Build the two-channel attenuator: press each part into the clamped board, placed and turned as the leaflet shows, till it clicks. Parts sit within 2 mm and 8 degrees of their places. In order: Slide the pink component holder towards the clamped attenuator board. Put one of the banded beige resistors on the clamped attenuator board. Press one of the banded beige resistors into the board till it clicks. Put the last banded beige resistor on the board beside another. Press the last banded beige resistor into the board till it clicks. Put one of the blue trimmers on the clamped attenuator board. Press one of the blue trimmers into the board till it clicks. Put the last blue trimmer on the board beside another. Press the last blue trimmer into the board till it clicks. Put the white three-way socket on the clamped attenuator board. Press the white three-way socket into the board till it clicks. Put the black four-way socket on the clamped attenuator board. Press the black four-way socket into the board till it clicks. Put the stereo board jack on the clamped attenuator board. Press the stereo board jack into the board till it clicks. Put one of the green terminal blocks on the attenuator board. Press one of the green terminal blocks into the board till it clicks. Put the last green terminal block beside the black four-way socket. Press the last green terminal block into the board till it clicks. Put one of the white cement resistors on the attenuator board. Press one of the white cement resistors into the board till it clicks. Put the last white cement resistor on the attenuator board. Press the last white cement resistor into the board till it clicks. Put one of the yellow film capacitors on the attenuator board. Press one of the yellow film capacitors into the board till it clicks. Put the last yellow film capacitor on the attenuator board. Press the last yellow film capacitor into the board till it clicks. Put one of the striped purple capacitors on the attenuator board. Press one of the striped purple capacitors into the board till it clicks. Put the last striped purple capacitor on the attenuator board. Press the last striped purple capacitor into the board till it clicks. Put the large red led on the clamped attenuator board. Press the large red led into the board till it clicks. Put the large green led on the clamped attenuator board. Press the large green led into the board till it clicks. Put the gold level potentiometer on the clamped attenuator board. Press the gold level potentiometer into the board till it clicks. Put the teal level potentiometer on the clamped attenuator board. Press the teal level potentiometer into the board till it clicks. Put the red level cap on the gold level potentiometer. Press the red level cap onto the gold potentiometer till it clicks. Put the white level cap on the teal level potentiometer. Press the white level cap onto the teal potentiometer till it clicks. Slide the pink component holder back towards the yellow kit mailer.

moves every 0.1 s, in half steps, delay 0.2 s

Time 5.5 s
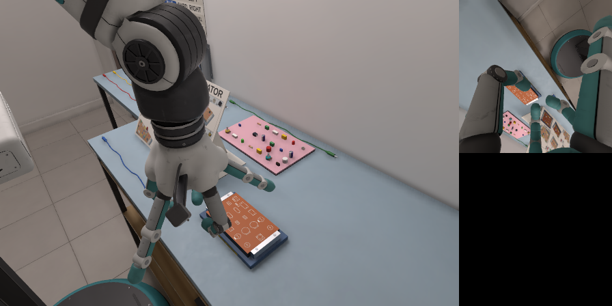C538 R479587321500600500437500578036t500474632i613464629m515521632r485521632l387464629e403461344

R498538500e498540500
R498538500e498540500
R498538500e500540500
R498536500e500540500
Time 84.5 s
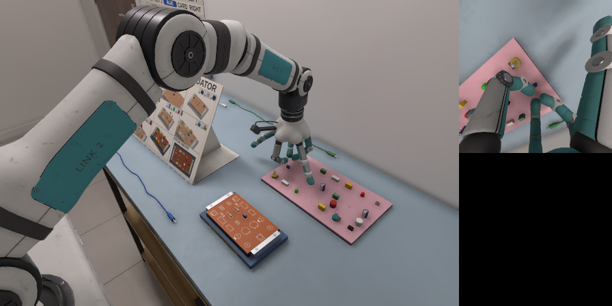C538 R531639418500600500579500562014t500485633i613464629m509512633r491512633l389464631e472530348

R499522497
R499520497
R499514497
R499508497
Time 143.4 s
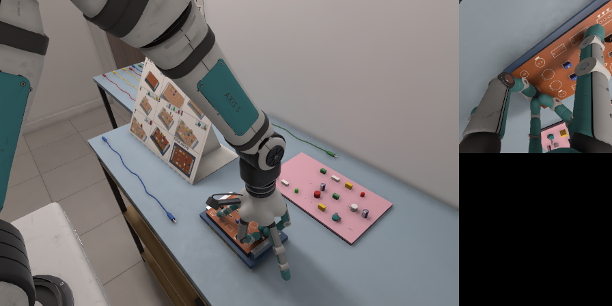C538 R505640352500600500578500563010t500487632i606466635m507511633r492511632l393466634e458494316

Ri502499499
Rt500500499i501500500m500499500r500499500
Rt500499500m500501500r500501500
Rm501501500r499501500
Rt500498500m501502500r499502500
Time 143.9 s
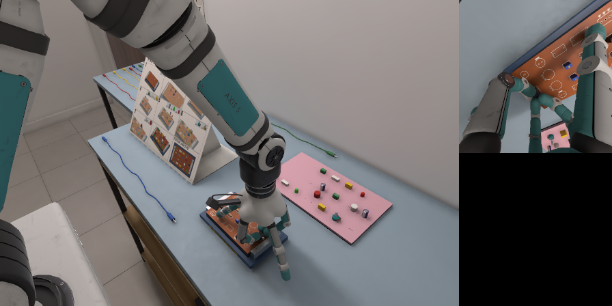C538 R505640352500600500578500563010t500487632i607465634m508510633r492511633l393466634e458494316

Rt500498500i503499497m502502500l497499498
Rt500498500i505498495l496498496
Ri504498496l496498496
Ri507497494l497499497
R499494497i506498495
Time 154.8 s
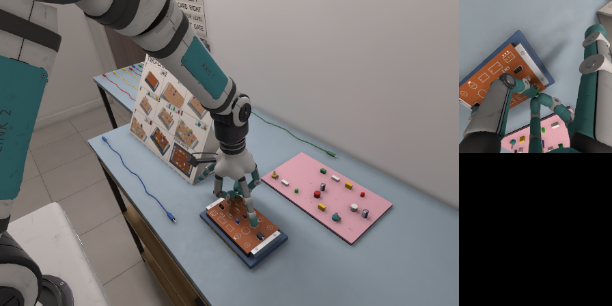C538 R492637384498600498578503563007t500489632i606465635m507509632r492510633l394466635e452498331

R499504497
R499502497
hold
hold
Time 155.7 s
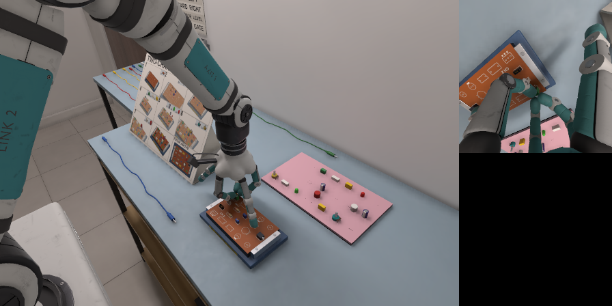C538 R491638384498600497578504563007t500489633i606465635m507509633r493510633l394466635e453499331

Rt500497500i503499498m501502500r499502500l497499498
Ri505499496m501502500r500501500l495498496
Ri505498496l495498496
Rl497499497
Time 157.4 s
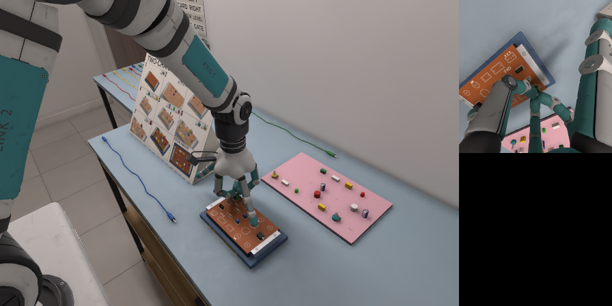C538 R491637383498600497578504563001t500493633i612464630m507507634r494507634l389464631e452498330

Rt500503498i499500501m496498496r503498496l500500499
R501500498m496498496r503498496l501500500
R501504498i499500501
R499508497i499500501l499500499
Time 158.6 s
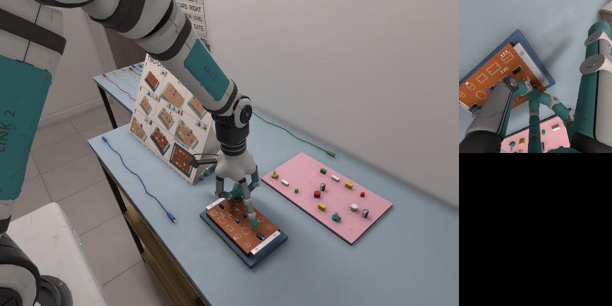C538 R492639384498600498578503563000t500494632i609465633m507505632r493505632l394466635e453499332

R497490494i500500499
R499482495l496499497
R499476497t500499499i502499498m498500498r502500498
R499476497t500494499m501504498r499504498
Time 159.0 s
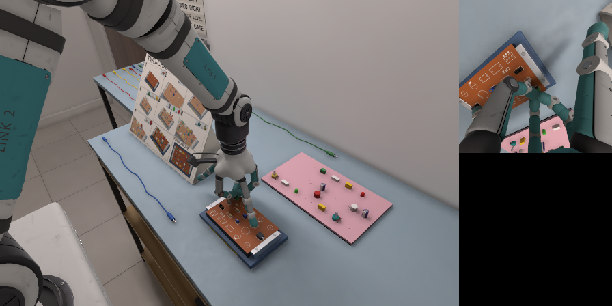C538 R491637383498600497578504563000t500495633i607465635m506506634r493506634l394466635e452498330

R499482497t500490500m503507499r497507499l496498497
R499486497t500491500l496498496
Ri504499496r498504500
Rm501502500l497499497
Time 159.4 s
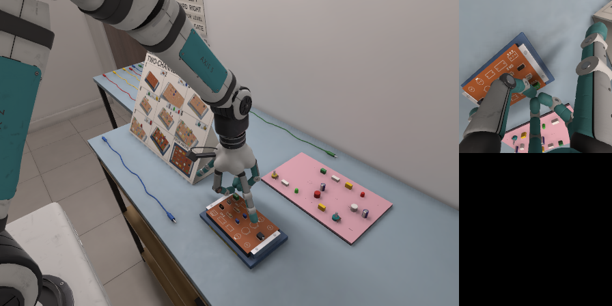C538 R491633383498600497578504563012t500486633i608465634m509511633r491511633l390464632e451496328

hold
hold
R514498504
R532498509
R552498519
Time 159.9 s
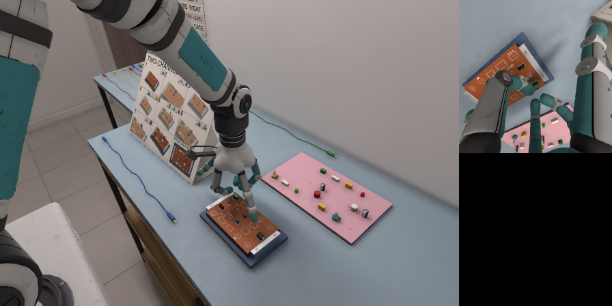C538 R492633383498600497578504563016t500484633i608465634m509513633r491513633l387463629e451497329

R568498526
R589500534501500498500
R606500541502502497500
R614498546504502498500
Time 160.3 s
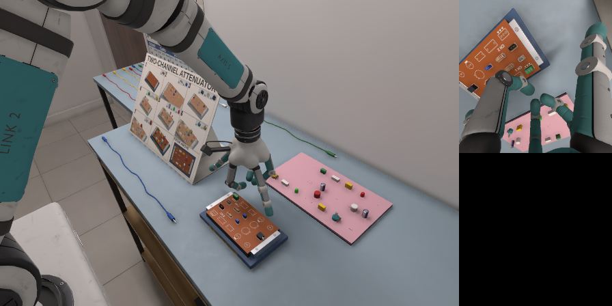C538 R504633389497600497578504563016t500484633i608465634m510513633r491513633l387463629e459503333

R619498547
R615498545502500497500
R609500543502500497500
R596504538
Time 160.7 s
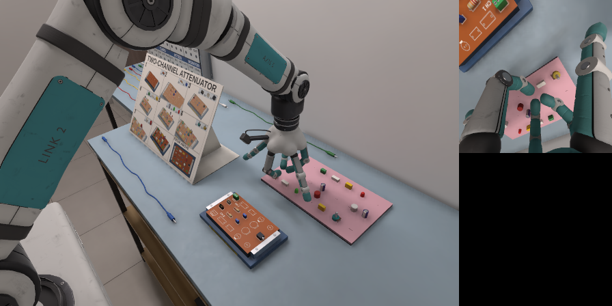C538 R530633399498600498578502562016t500484633i608465634m510513633r491513633l387463629e472518339

R581508532504500498500
R563512523
R546516516
R529518510
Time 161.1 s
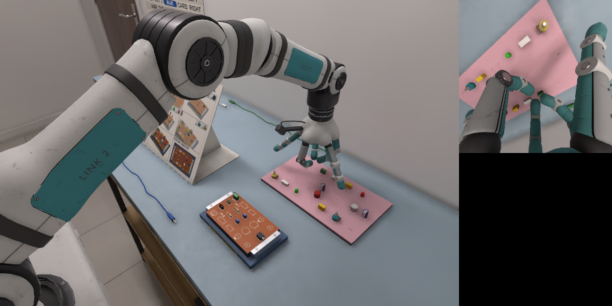C538 R550634408499600500578501562016t500484633i608465634m509513633r491513633l387463629e481537344

R514518504
R504510500
hold
hold
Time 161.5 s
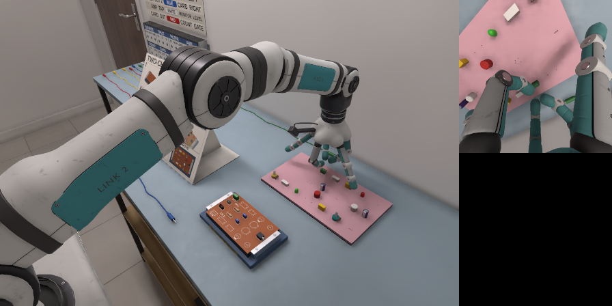C538 R556639410499600500578501562016t500484633i608465634m510513633r491513633l387463629e484544345

hold
R499508497500502500500
R499516497500504500500
R499522497
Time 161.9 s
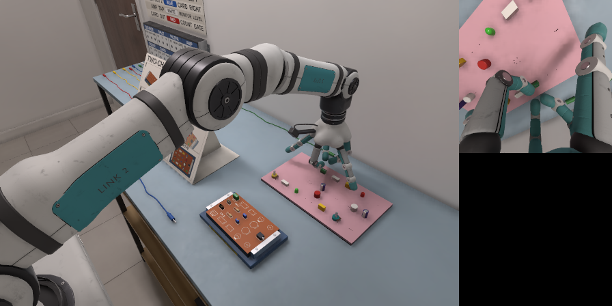C538 R556639410500600500579500562016t500484633i608465634m510513633r491513633l387463629e484545345

R499520497
R499514497
R499508497
hold
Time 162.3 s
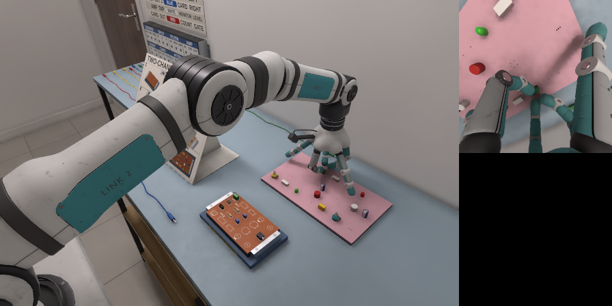C538 R556644410500600500579500561016t500484633i608465634m510513633r491513633l387463629e484547346

hold
Rt500502500i505498495m499498500r501499500
Rt500505500m497496500r503496500
hold
Rt500505500m497496500r503496500
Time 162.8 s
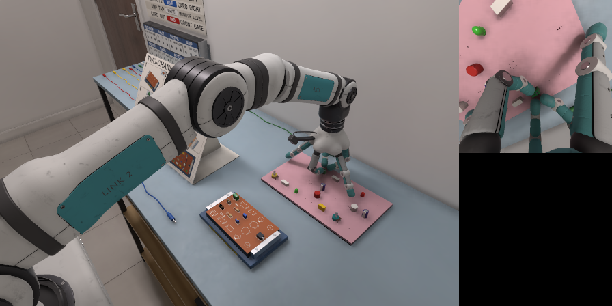C538 R556645410500600500579500561015t500485633i608465634m509512633r491512633l387463629e484548346

Rt500505500m497496500r503496500
Rt500501500m499499500r502498500
Rt500501498i503499497m498498498r501499498l502501502
Ri502500498l504501503
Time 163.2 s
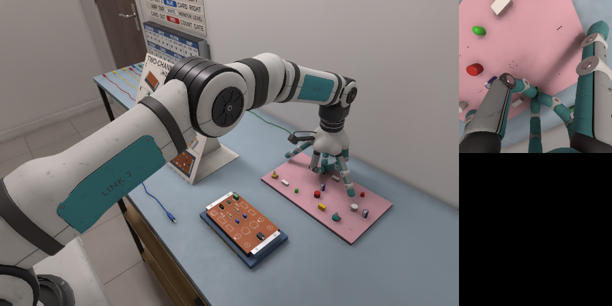C538 R556644410500600500579500561007t500489634i609464633m507509634r493509634l387463629e484547346

Ri501500499l505502504
Rl504501504
hold
hold
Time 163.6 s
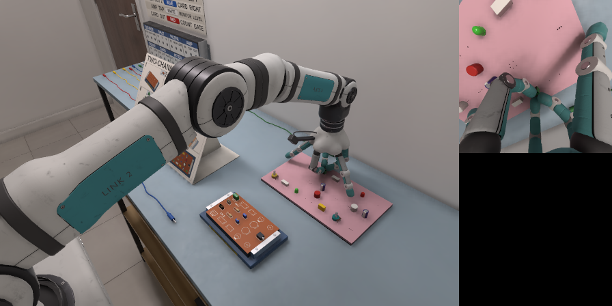C538 R556645410500600500579500561007t500489633i607465634m507509634r493509633l391465632e484548346

R499484497m499499498l501500500
R498468496i502499498l499500499
R491458495
R484458491
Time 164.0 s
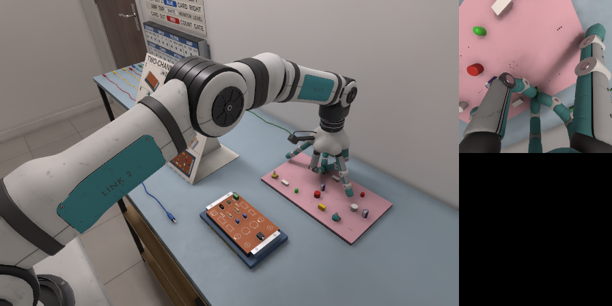C538 R556643410500600500579500561007t500489632i607466635m507509633r493509633l393465635e484545345

R474462485
R463466480
R453472477
R446480473
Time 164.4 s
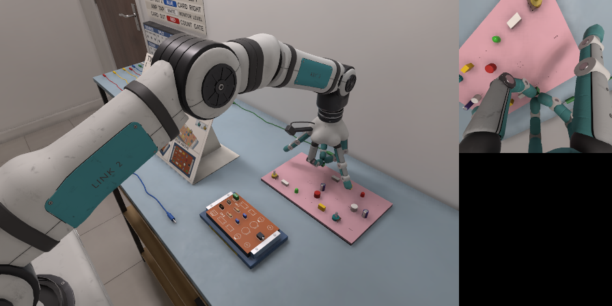C538 R552634408500600500579500561007t500489632i606466636m507509633r493509633l394465635e480533343

R439486469
R432490465
R419494457500498500500
R404498450
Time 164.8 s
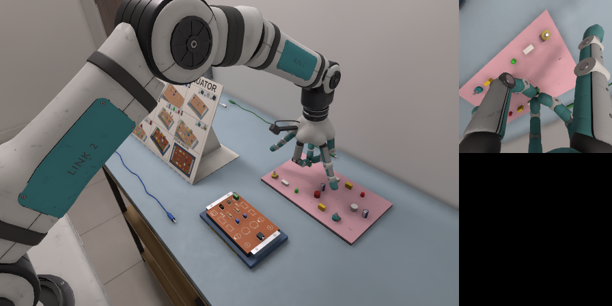C538 R539631402500600500579500561007t500489632i606466636m507509633r493509633l394465635e473519339

R393498446499498502500
R387498443
R386498442499498502500
R386498442
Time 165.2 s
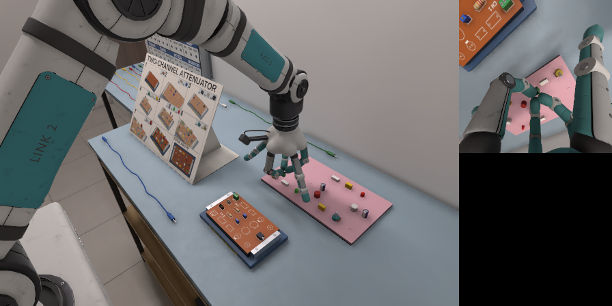C538 R517631392500600500578500562007t500489632i606466636m507509633r493509633l394465635e460503332

R391498445
R401502451
R416506457501498503500
R431510464
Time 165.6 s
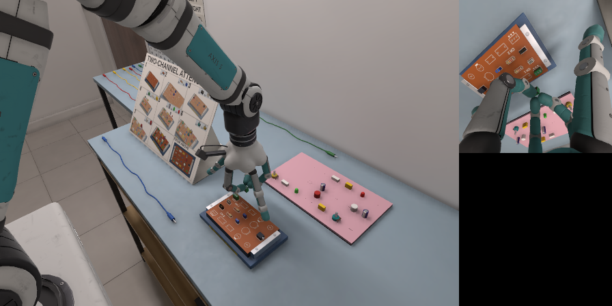C538 R493631380501600500578499562007t500489632i606466636m507509633r493509633l394465635e448493324

R451516473
R467520481
R483520490
R493516496
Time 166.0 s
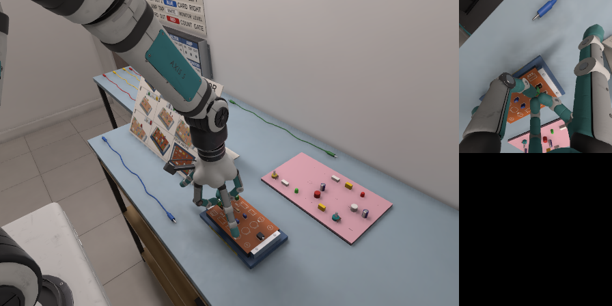C538 R479634373500600501577500563007t500489632i606466636m507509633r493509633l394465635e444491322

R499508497
hold
hold
hold
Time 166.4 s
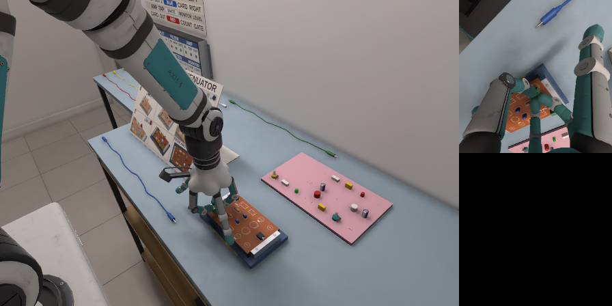C538 R478637372499600500577500563007t500489632i606466636m507509633r493509633l394465635e444492323

R499500497500502500500
R500502496500504500500
R500502496
R499502497
R499504497
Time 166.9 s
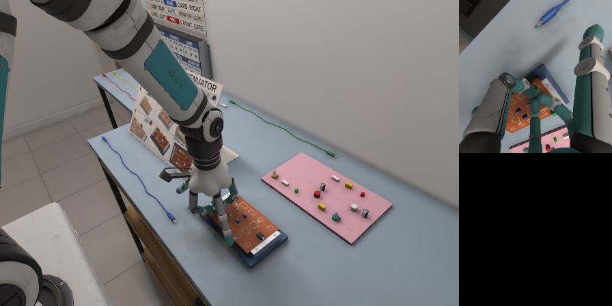C538 R478638372499600500579500562007t500489632i606466636m507509633r493509633l394465635e445492323

R501504498
hold
hold
hold
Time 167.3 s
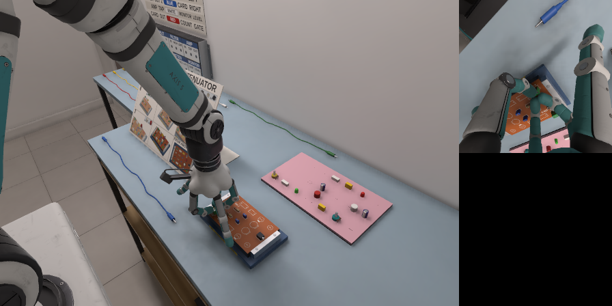C538 R478639372499600500579501562007t500489632i606466636m507509633r493509633l394465635e445492324

Rt500501500i502499499m499499500l498499499
Rt500500499i501500500m499500500r500499500l499500500
Rt500499500m500501500r500501500
Rm501501500r499501500
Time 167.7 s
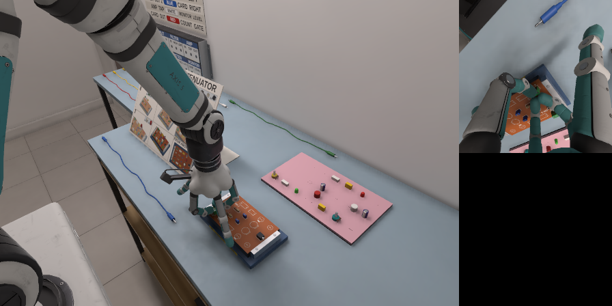C538 R478639372499600500579500562007t500489632i606465635m507509633r493509633l393465635e445492324

Rt500498501m501502500r499502500
Ri504499497r499502500l497499497
Rt500498500i505498496m501501499l495498496
Rm500501499l496499496
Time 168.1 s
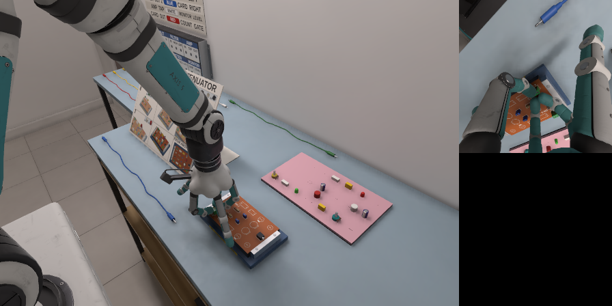C538 R478639372499600500579500562010t500487632i605466636m508510633r492510633l394466636e445492324

R499496497i505498496l493498494
R498494496l494498494
R498490496l494498494
R498490496
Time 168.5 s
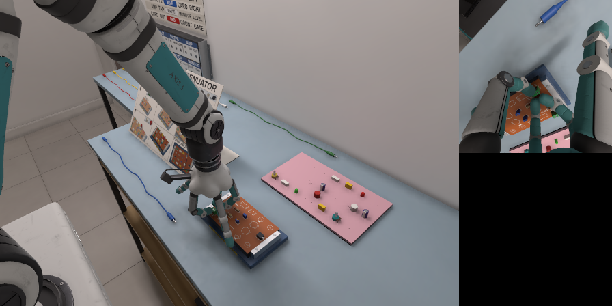C538 R478638372499600500579500562012t500486632i610464632m508511632r491511633l391465633e445492324

R499492497i501500499
hold
hold
R499498497t500501500m499499500r501498500l497499497
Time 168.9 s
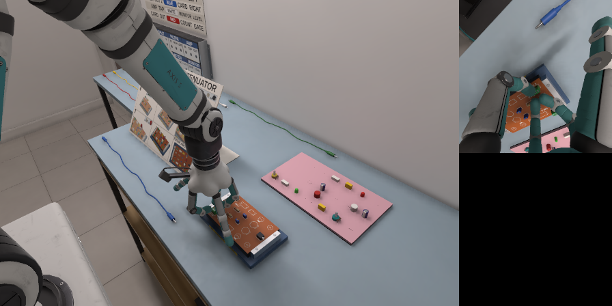C538 R477637372499600500579500562012t500486632i612463630m508512632r491511633l390465632e444491323

Rt500505500m497496500r503496500
hold
Rt500505500m497496500r504496499
Rt500505500m497496500r504495500
Rt500505500m496495501r505495501
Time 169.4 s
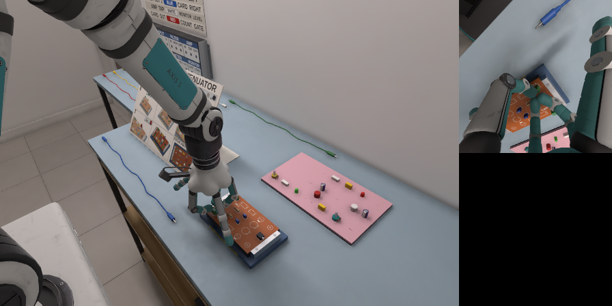C538 R477637372499600500579500562004t500491632i612464629m507508633r493508633l391465632e444491323

Rt500502500r504497500
Rt500502499i498500502m497498498r503498497l498499498
R499500497t500503498i497501503m496498496r504497496l499499499
R499504497t500503498i496501504
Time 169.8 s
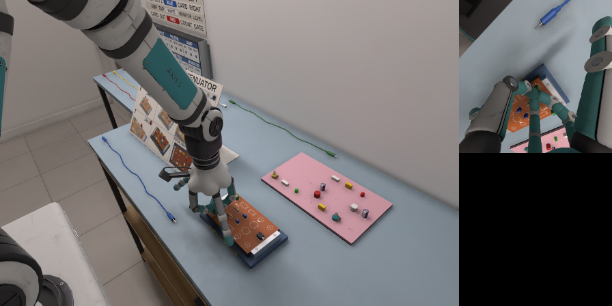C538 R477637372499600500579500562000t500493634i612464629m506505635r494505636l391465633e444491323

R499508497i496501503l499500499
R499512497i498501502m497498498r504498498
R499516497
R498520496i499501501m497499498r503498499l499500499
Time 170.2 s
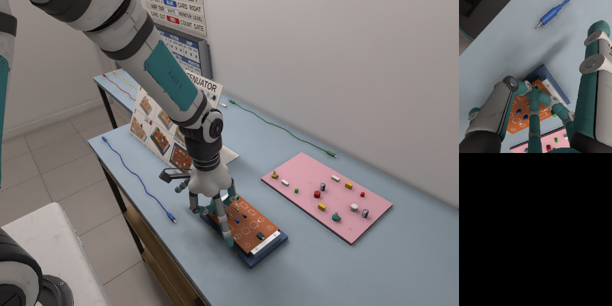C538 R478638372499600500579500562000t500494633i608465634m506505634r494504634l392465633e445492324

R498522496i500500499
Ri501500499
Ri499500500r504499500l498499498
R496510495
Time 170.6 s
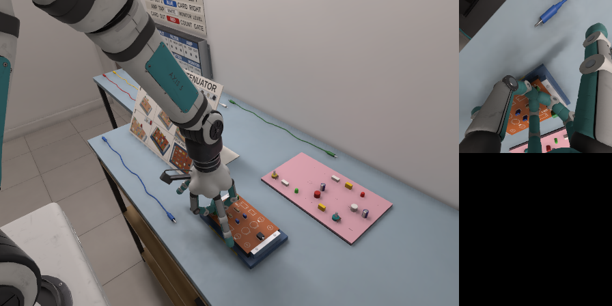C538 R478639372500600501579500562000t500493632i608465634m506505632r494504632l393466635e445492324

R496502495
R498492496
R498484496t500502499l496499497
R499478497t500499499i502499499m498501498r502500498
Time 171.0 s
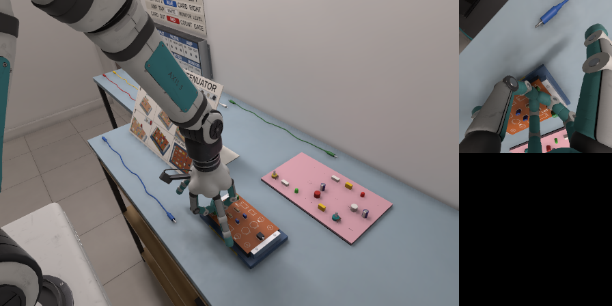C538 R477638372499600500579500562000t500494633i606466634m506505634r494505634l394466635e444492323

R499476497t500494500i504499497m501504499r499504498
R501480498t500491500i505498496m503507499r497508499l496498496
R501488498t500492500i505499496r497507499l496499496
R501492498l497499497
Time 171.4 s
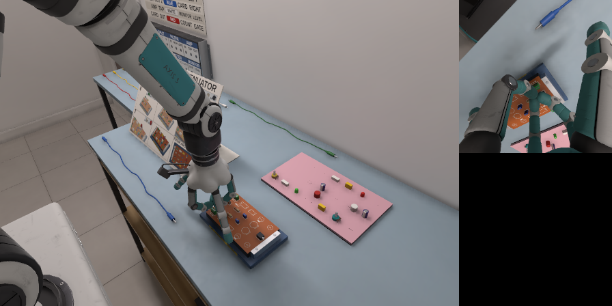C538 R477633372499600500579500562006t500489633i609464632m508509633r493508633l390465632e443490321

R499496497
hold
hold
R513498501
R530498508
